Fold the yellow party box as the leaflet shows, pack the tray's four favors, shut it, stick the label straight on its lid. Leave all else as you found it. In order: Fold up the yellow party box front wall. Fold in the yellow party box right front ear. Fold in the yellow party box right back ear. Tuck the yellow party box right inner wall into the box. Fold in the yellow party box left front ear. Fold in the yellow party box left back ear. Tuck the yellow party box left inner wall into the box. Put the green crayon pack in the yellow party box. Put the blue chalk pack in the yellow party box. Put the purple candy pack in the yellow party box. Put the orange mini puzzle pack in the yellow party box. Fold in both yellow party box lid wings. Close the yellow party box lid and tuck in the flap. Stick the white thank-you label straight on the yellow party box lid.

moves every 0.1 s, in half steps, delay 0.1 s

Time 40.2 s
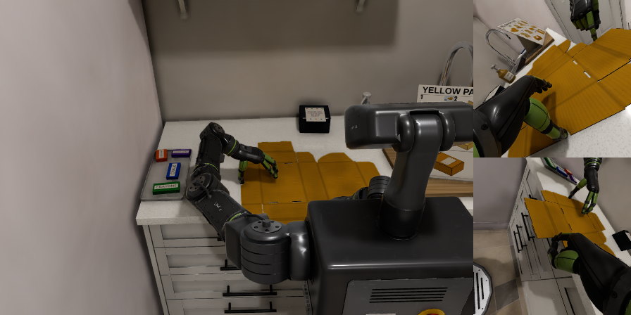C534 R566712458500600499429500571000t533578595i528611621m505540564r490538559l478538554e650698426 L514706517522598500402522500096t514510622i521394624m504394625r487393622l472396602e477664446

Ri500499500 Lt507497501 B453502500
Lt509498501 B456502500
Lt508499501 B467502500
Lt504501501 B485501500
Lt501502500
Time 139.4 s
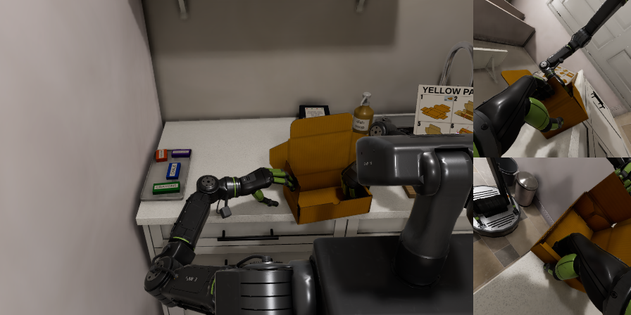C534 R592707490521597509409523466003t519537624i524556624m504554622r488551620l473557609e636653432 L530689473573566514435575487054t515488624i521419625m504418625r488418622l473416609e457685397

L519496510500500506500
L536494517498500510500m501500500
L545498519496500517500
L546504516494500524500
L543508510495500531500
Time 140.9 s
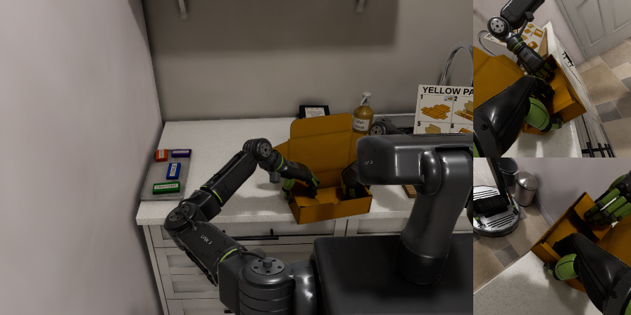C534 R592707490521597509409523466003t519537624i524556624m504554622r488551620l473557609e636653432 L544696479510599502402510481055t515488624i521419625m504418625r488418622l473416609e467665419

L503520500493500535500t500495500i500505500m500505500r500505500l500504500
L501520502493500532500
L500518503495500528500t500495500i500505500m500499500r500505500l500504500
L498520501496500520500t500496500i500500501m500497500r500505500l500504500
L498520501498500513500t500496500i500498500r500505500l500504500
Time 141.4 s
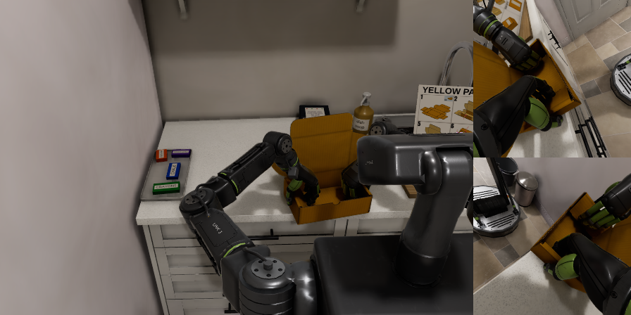C534 R592707490521597509409523466003t519537624i524556624m504554622r488551620l473557609e636653432 L544701479482598497403482481046t515483624i521424625m504420625r488423622l472420609e476659425

L500520503498500507500r500505500l500504500
L500516503498500507500t500496500r500505500l500504500
L498512501t500496500r499500500l500504500
L498506501r500499500l500504500
L497504500t500494499i500504500m500502500r500496500l500497500
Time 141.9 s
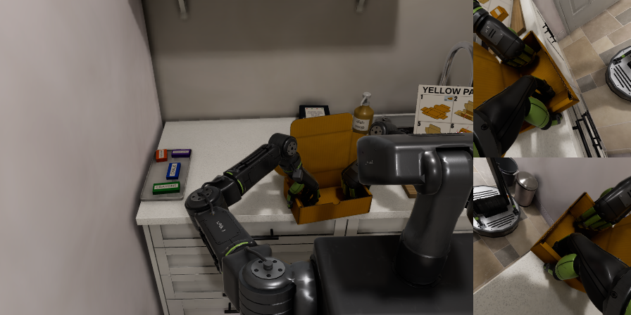C534 R592707490521597509409523466003t519537624i524556624m504554622r488551620l473557609e636653432 L543705479476597495405475482044t515479624i521422625m504418625r488429621l472427609e479659427

L497504500t501480495i500512499m500506499
Lt503467488i499519496m500510498r500499500
L500504500t504466486i499519496m500509498r500503500
L503502500t504466486i499519495m500510498r500505499l500502500
L506502500l500504500
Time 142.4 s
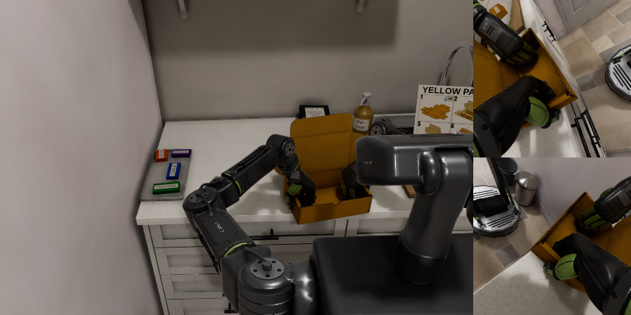C534 R592707490522597509409523466003t519537624i524556624m504554622r488551620l473557609e636653432 L541705479476597495405475481026t516469622i521429624m504427623r488427621l472423609e478659426

L506502500i500519495m500507499r500504499l500505500
L506504500t503469486r500503500
L506504500t503468486i500519495m500506499r500503500l500504500
L506502500
Li499517495m500504499r500503500l500504500
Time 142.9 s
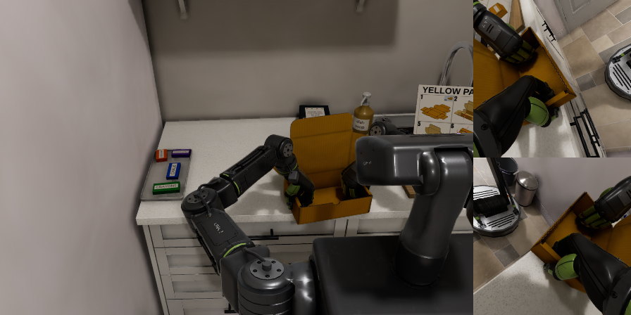C534 R592707490522597509409523466003t519537624i524556624m504554622r488551620l473557609e636653432 L540705478475597495405475481014t516463621i521436624m504434623r488433621l472430609e477659426

L511502501t503471487i499516494m500504499l500504500
Lr500503500
L511502501t504471486i499513495m500503500r500503500l500503500
hold
L511504501r500503500
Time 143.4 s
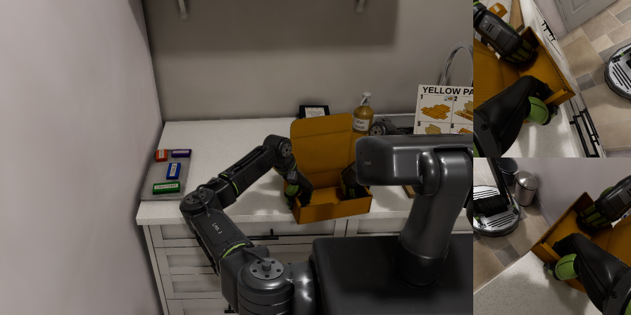C534 R592707490521597509409523466003t519537624i524556624m504554622r488551620l473557609e636653432 L539705478475597495405475481006t516460621i521440624m504439622r488437621l472435610e476659426

Li499514494
Lr500503500
hold
Lr500503499
R506532498 L510504502r500501500
R506524498499508498500 L508500501
R506512498500516497500 L506498500
R506502498500520497500 L504494502r500500499
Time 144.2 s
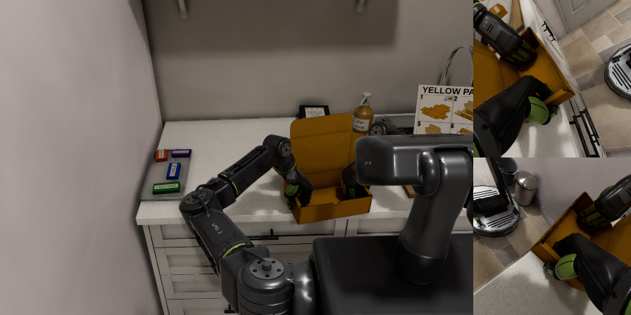C534 R592707490522597508408523468003t518537624i524556625m504555622r488552620l473557609e636653432 L539705478476597495405475481005t515459621i520440624m504439622r488439621l472435609e476659425

R502494496499520498500 L497492500i501515494m501503499
R474492485499520498500 L469492498502506499500t504472485i500518493m501506498r500505499l501502500
R441492471502518499500t503536480i496480491m500495498 L437492494502512499500t504473486i500520493r501505499e464494483
R422494464502518499500 L415494493500516500500e459494477
R416496464502518499500 L410496496500518500500i500520492r501506498e463494479
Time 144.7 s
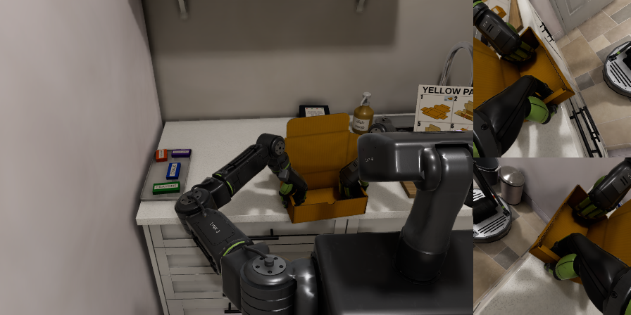C534 R587707488523597504404524484004t518538624i525557625m504557623r488556621l473557609e640653431 L533704479476597496404476486005t515457621i520438624m504437623r487437622l473437610e471659423

R418498465500518497500 L412498499500518500500e467494480
R429500469499516498500 L422498501500516500500
R457498481499510498500e477494504 L453498501
R488500492 L485498497
hold
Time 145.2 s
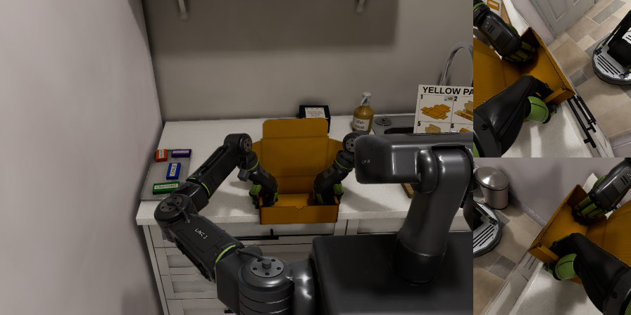C534 R567706480524597501403524498003t519538624i529556625m504556623r488555621l473557609e634653433 L512704479477597500403477500005t516457621i521438625m505437623r488437622l473437609e463657418

hold
R506498498i491480491r500495498 L502498499
B505500500
B513500500
B522500500
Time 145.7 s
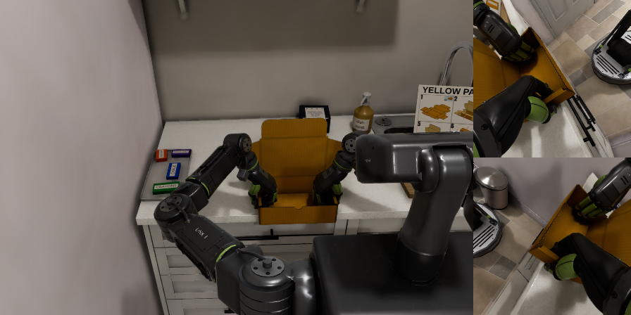C534 R567706481524597501403524498004t516539624i520558625m504557623r487556621l473557609e634653435 L512704480476597500403476499005t516457622i521438625m505437623r488437622l473437609e463657420

Rt505535481i500480491m501494497r501493497 B531499501
B539499501
Lm500508497 B544499501
B548499500
B550499500
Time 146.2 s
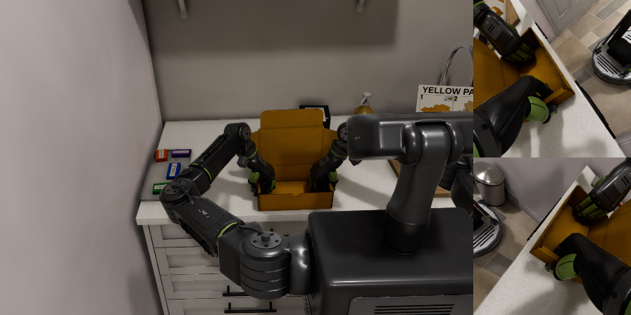C534 R567706501524597500403524497004t515538624i517557625m504557623r487556621l473557609e634653456 L512704500476597500403476499005t516457622i521438625m504437623r488438621l473437609e463657440

B552499500
B550499501
B547499501
B543500501
B538500500
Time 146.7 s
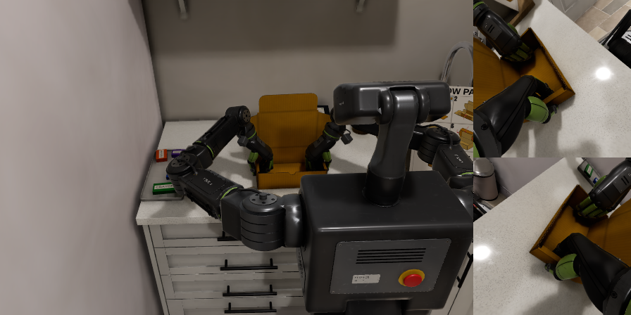C534 R568706525524597500403524497004t515539624i517557625m504557623r487556621l473557609e634653477 L512704524476597499403476499005t516457622i521438625m504437623r488438621l473437609e463657462

B530500500
B521499500
B512499501
hold
Ri503479490r501494498
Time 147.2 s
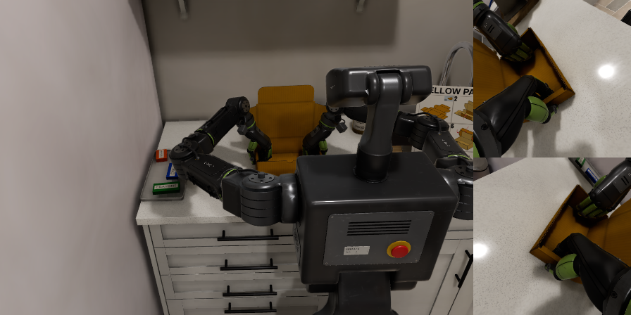C534 R568706540524597500403524497004t515539624i517557625m504557623r487556621l473557609e635652492 L512704538476597499403476499005t516457622i521438625m504437623r488438621l473437609e463657476

hold
hold
hold
hold
hold
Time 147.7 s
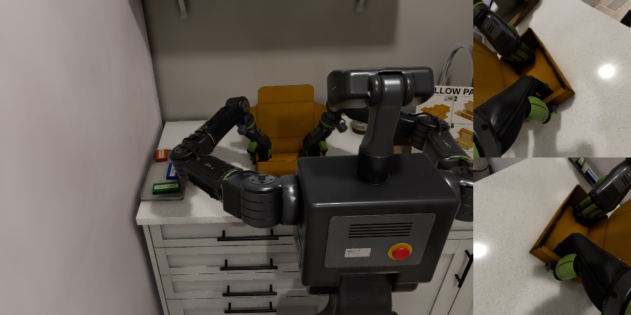C534 R567706539524597501403524497004t515538624i517557625m504557623r487556621l473557609e634653492 L512704538477597500403477499005t516457622i521438625m504437623r488438621l473437609e463657476

hold
R511496472500500500500 L511496472500500500500
R518498453500502500500 L518498456500502500500
R514504461 L514502464
R507506484 L507506486
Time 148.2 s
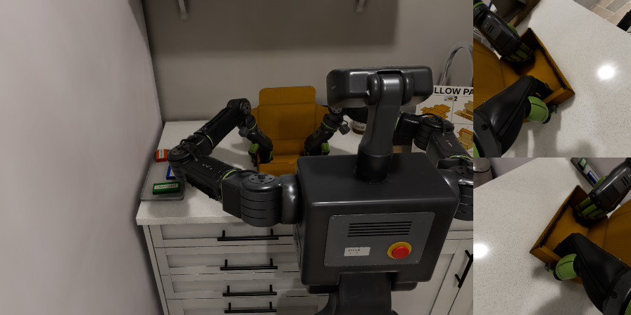C534 R569706534524597500403524497003t516538624i517557625m504557623r487556621l473557609e641653491 L514704532477597500403477500005t516457622i521438625m504437623r488438621l473437609e460658473

R502506499
R501502502 Lt504474486i499521491m500508496
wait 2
Rt503519492i502488495m500497499r500497499
Rt500499500i500499500m500499500r500499500
Rt500498500i499502500m500502500r500502500l500502500
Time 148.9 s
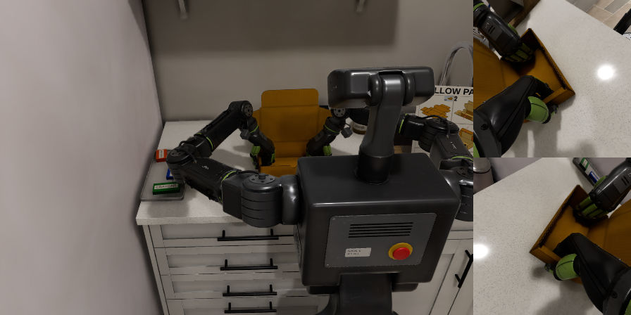C534 R570707533523597500403523497004t516538624i517557625m504557623r487556621l473557609e640654491 L515705532477597500403477500005t516457622i522438625m504438623r488438621l473437609e461659474

Rt500497500i499504500m500505500r500505500l500505500
Rt500489500i499511500m500511501r500508500l501509500
Rt500487499i501513500m500512502r500512501l500508500
Rt499491500i503514501m500506502l500509500 L500502497
Rt499497500i503513501
